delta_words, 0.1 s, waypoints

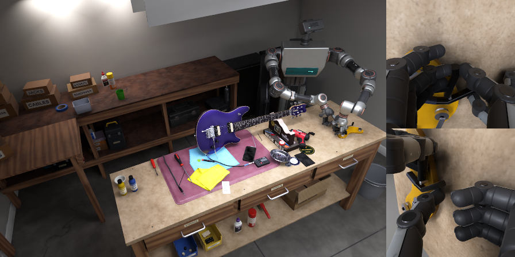R 1002 1311 1658, 37 71 -60, -51 70 50, 10, tips 0 -17 151, 23 11 108, 0 11 108, -23 11 108. L 985 1300 1578, -1 99 11, -46 -10 88, 7, tips 0 19 145, 23 -16 147, 0 -5 142, -23 -10 145. Base. Camera 1331, -4 60 80, 100 7 0

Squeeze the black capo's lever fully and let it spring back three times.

R right 1 down 1 tipaway 0 close 7t500508498i500500499m500500500r500500500 L away 1 tipaway 0 close 7t500497499i500500500m500499501r500493502 B500500500
